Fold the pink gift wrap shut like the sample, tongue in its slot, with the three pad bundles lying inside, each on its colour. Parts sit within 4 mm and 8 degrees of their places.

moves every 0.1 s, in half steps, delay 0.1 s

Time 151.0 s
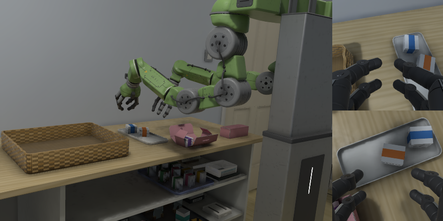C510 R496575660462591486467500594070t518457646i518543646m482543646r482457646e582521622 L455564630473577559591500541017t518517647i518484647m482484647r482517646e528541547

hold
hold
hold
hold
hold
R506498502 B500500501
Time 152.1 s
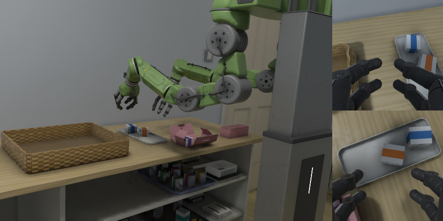C510 R496575660462591486467500594070t518457646i518543646m482543646r482457646e582521622 L453564627473577558590500543017t518517647i518484647m482484647r482517646e528540545

R521498512 B500502509
R524498515500504500500 B500502510
R527498520501506503500 B500503511
R529500521500506500500 B501503512
R531498522500504500500 B501503513
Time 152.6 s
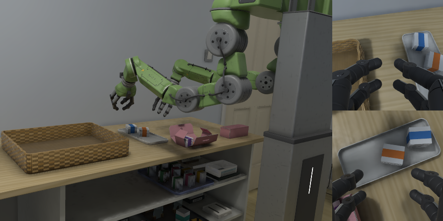C510 R496575660461591487468500595070t518457646i518543646m482543646r482457646e582523621 L448564620470577557589500546017t518517647i518484647m482484647r482517646e527540542

R534498523500506500500 B500504515
R536500524500506500500 B500504516
R538498524500506500500 B501504516
R539496527500506500500 B501504517
R542498532500508500500 B500505519
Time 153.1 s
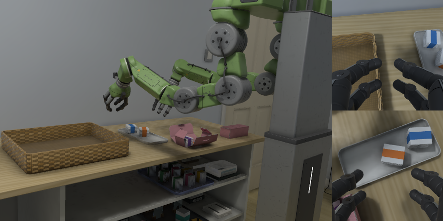C510 R496575660461591486467500594070t518457646i518543646m482543646r482457646e581524620 L442564610467577555586500551017t518517647i518484647m482484647r482517646e525540536

R544500533500508500500 B500505520
R546500531500508500500 B500505520
R547498534500508500500 B501505520
R549498535500508500500 B501505521
R549500535501510498500 B500505522
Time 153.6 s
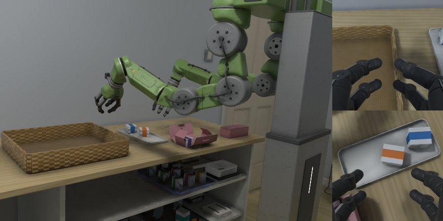C510 R496575660461591486467500594070t518457646i518543646m482543646r482457646e580526619 L435564596463577553582500558017t518517647i518484647m482484647r482517646e523540529

R550500537501510498500 B500505523
R552496538500510500500 B501506523
R555498537500508500500 B501506524
R552500538500508500500 B500506524
R552498540500510500500e525510507 B500506525
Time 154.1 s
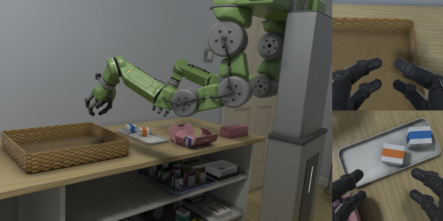C510 R496575660461591486467500594070t518457646i518543646m482543646r482457646e578527617 L428564579458577549576500565017t518517647i518484647m482484647r482517646e522540520

R555498541500510500500e525510507 B501506525
R558500540501510498500e525506507 B501506525
R555498541501510498500e523502506 B500506524
R556500539500510500500e523504506 B500506525
R554498539500510500500e523504508 B501506525
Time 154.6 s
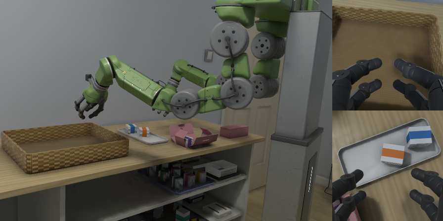C510 R497575660461591486467500594070t518457646i518543646m482543646r482457646e575529614 L422564561454577545570500572017t518517647i518484647m482484647r482517646e521540510

R554498539500510500500 B501506525
R553500540500510500500 B501506525
R553500540500510500500 B500506525
R554500539501510498500 B500506524
R554496539501510498500 B500506524
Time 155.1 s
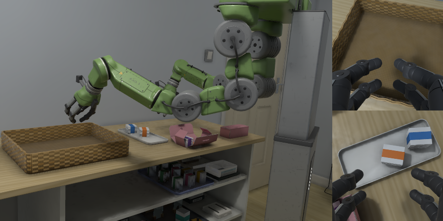C510 R496575660461591486467500595070t518457646i518543646m482543646r482457646e572530612 L418564542450577540563500578017t518517647i518484647m482484647r482517646e521540501

R554498539500508500500 B501506524
R550500537500508500500 B501506523
R549498537500510500500 B501505522
R549498535500510500500 B500505522
R549500535501508498500 B500505522
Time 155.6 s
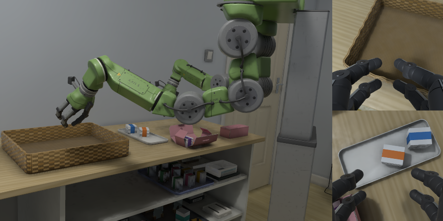C510 R496575660461591486467501595070t518457646i518543646m482543646r482457646e569530609 L416564524447577536556500583017t518517647i518484647m482484647r482517646e522540492

R545498533503508499500 B501505521
R544498531502508501500 B501505520
R540500529500508500500 B500505519
R539500529500506500500 B500504518
R539498527500506500500 B501504517
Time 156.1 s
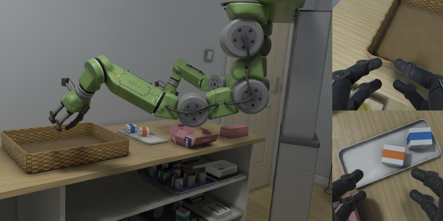C510 R496575660461591486467500594070t518457646i518543646m482543646r482457646e565530607 L415564508444577532549500587017t518517647i518484647m482484647r482517646e524540485

R537498526500506500500 B501504516
R534500525501506498500 B500504515
R532498522501506498500 B500503514
R531498522500506500500 B500503513
R527498520500506500500 B500503512
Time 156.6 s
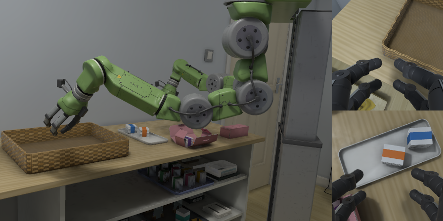C510 R496575660462591486467500594070t518457646i518543646m482543646r482457646e563530605 L416564497442577529544500590017t518517647i518484647m482484647r482517646e525540480

R524498517500504500500 B500503511
R522498514500504500500e505508504 Le498498499 B501503510
R519500511 B501502509
R516498510500502500500 B500502507
R514498509500502500500 B500501506
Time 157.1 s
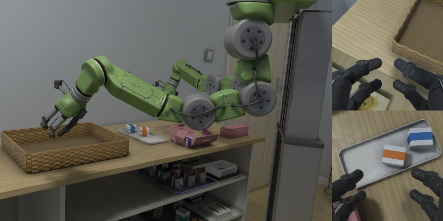C510 R496575660462591486467500594070t518457646i518543646m482543646r482457646e561531604 L416564490441577526541500591017t518517647i518484647m482484647r482517646e526540476

R513498507500502500500 B500501505
R509498505502502501500 B500501504
R505500504
R504500499
R503498499
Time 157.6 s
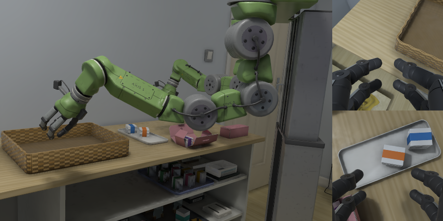C510 R496575660461591487467500594070t518457646i518543646m482543646r482457646e561531604 L416564487441577526540500592017t518517647i518484647m482484647r482517646e526540475

hold
hold
hold
R483500507t500496500i500505500m500505500r500495500e487486512 Le504488501
R462502518t500495500e472482524
R432506529501500498500e452484544 Le500494500
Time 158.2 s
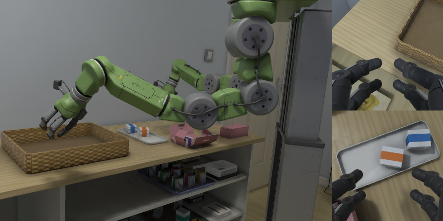C510 R492575662461591486467500594076t518454646i518546646m482546646r482454646e558528606 L416564487441576526540500592017t518517647i518484647m482484647r482517646e527538475

R409512535501498496500
R395506537
R397510531503500499500
R409526523503500499500
R427542514
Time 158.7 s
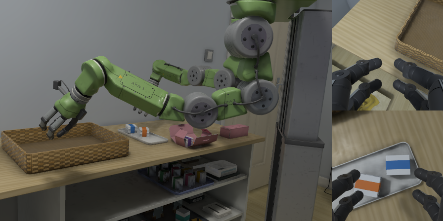C510 R466580671465593486465501594079t518452646i518548646m482547646r482453646e539521621 L416564488441577526540500592017t518517647i518484647m482484647r482517646e527539475

R456546505
R483544500
R498526499
R501508498
hold
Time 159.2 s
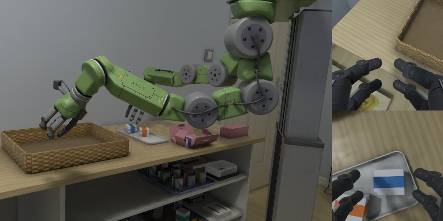C510 R460589672464592486465500594079t518452646i518548646m482547646r482453646e534522623 L416564488441577526540500592017t518517647i518484647m482484647r482517646e527539475

hold
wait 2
R501496496
hold
hold
R503498497501500498500
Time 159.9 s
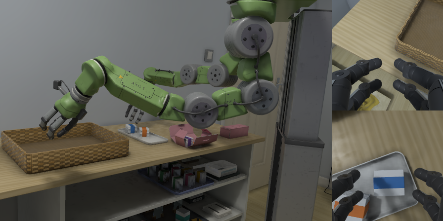C510 R460589671464592487465500594079t518452646i518548646m482547646r482453646e534522623 L416564487441577526540500592017t518517647i518484647m482484647r482517646e527539475

hold
R501498498
R500502500t500506500i500495500m500495500r500505500
R501510503t500505500i500494500m500493500r500507500
R502522505502498501500t500503500i500498500m500497500r500503500
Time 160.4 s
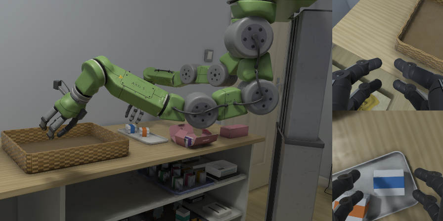C510 R460590672465593487465500594075t518455646i518546646m482545646r482455646e534522624 L416564487441577526540500592017t518517647i518484647m482484647r482517646e527539475

R502534505t500502500i500498500m500497500r500503500
R501540503t500505500i500493500m500493500r500507500
R502538501t500502500i500497500m500497500r500503500
R501528498i500500501m500501500r500499500
R503520499t500498500i500502500
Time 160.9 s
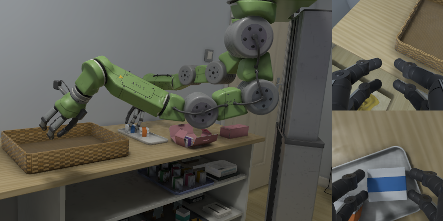C510 R460600673465593487464500593064t518460646i518540646m482538646r482461646e532524626 L416564488441577526540500592017t518517647i518484647m482484647r482517646e527539475

R503510499i500502500
R503502497m500502501
hold
hold
Rt500503500i500497500m500497500r500503500
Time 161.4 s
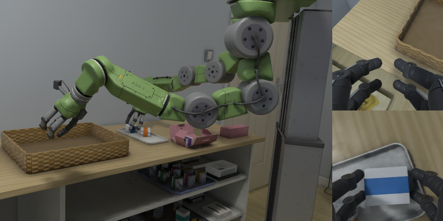C510 R460602673465593487465500593068t518458646i518542647m482542647r482459646e532524626 L416564487441577526540500592017t518517647i518484647m482484647r482517646e527539475

Rt500508500i500492500m500491500r500509501
Rt500512500i500488500m500488500r500512501
Rt500512500i500488500m500488500r500512500
Rt500501499i500497499m500497499r500503499
Rt500502499i500494499m500494499r500505499
R501494498t500502499m500494498
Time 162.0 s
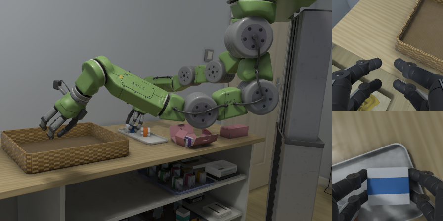C510 R460602673465593487465500594055t518464646i518536647m482536647r482465647e532524626 L416564487441577526540500592017t518517647i518484647m482484647r482517646e527539475

R501472498m500495499r500505499
R503446497i500496499
R510414497m500497500
R522394497500498500500
R557406495500494500500i500498500e537492486
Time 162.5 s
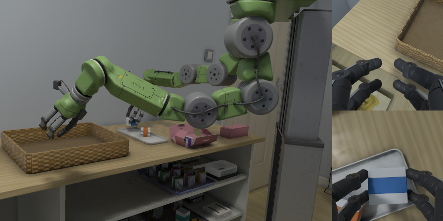C510 R461586673465593488464499593052t518465646i518534646m482535646r482466646e535520623 L416564488441577526540500592017t518517647i518484647m482484647r482517646e527539475

R594434493498492499500 Le494504500
R617464489498492499500i500498500m500496500
R624486485498490499500
R624496479498488499500
R623500472498488499500m500497499
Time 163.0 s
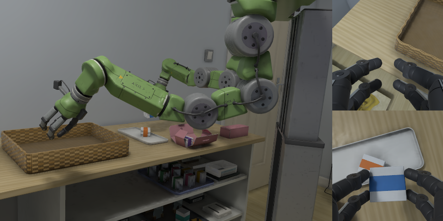C510 R490576670465593485457498590049t518467646i518532646m482534647r482467646e554525614 L416564488441577526540500592017t518517647i518484647m482484647r482517646e527539475

R621502465498488499500
R619500458499488497500
R617500453499490497500e553522447 Le498498499
R615500446496488499500
R611502440496488499500
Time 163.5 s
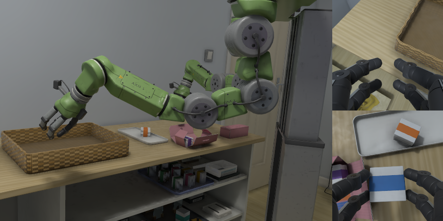C510 R522576659467593482448498586049t518467646i518532646m482533646r482467646e570530599 L416564487441577526540500592017t518517647i518484647m482484647r482517646e527539475

R607504434499488497500
R600512430499488497500
R588522432498488499500
R561540449496490499500
R532548471
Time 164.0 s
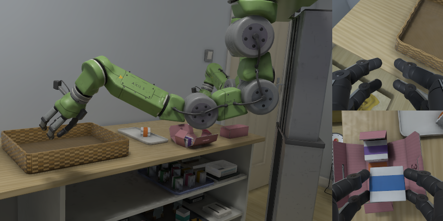C510 R545581642469593479441499580049t518467646i518532646m482533646r482467646e578535581 L416564487441577526540500592017t518517647i518484647m482484647r482517646e527539475

R513534488
hold
hold
hold
R504508501
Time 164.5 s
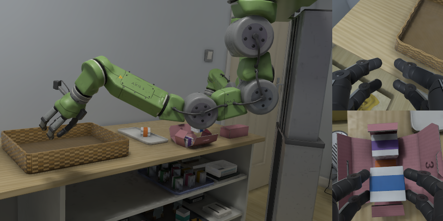C510 R547585641470593477440500580049t518467646i518532646m482533646r482467646e579537580 L416564487441577526540500592017t518517647i518484647m482484647r482517646e527539475

R505520504t500504499i500495499m500494499r500507499
R507534505501500498500t500504500
R509544510
R516546514503498499500i500498500
R524542517
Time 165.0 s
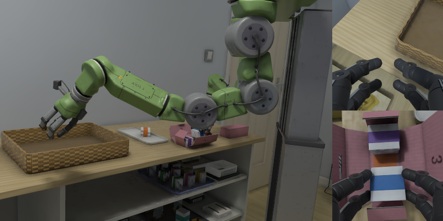C510 R549595643471593478439500579042t518470646i518528645m482533646r482469646e579542581 L416564487441577526540500592017t518517647i518484647m482484647r482517646e527539475

R526536518
R522530516
R514520509
R508516501r500505499
Re500516500
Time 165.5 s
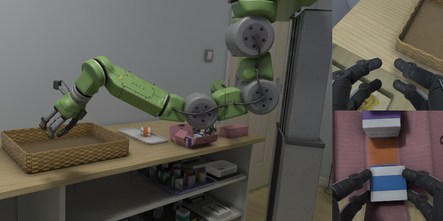C510 R553600647470593478439499579044t519470646i518530645m482534646r482468646e579545584 L416564487441577526540500592017t518517647i518484647m482484647r482517646e527539475

hold
R503508499
hold
hold
R503500497
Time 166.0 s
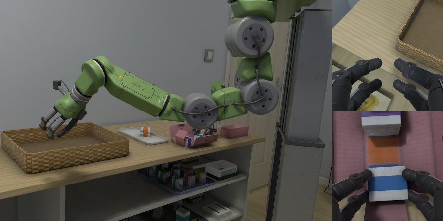C510 R553601647471593478439500579043t519470646i518529645m482535647r482466646e579546584 L416564487441577526540500592017t518517647i518484647m482484647r482517646e527539475

R504498495m500492499
R504498495501500498500
R504500495
R504504495
R503506497m500493499
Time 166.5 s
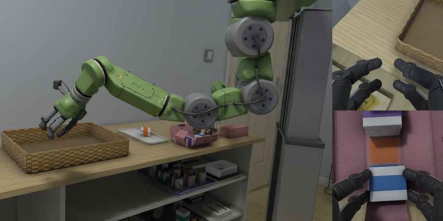C510 R553601647471593478439500579044t519470646i518530646m482535647r482467646e579546583 L416564487441577526540500592017t518517647i518484647m482484647r482517646e527539475

Rr500506499
R501508496
hold
hold
R501502496
